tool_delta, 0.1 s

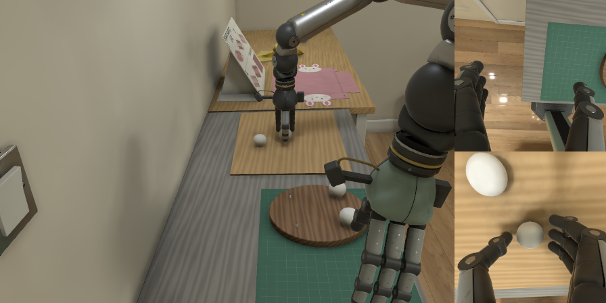R 148 583 1259, -1 100 0, 11 0 99, 54, tips 0 -36 145, 23 35 146, 0 35 147, -23 34 146. L 160 395 443, -26 97 4, 11 -1 99, 126, tips 0 76 145, 23 -74 147, 0 -74 147, -23 -74 147. Base. Camera 617, -3 45 89, 100 7 0

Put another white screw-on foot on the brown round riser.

R500500500500500500496t500504500i500497500m500497500r500497500 L500500500 B500500500
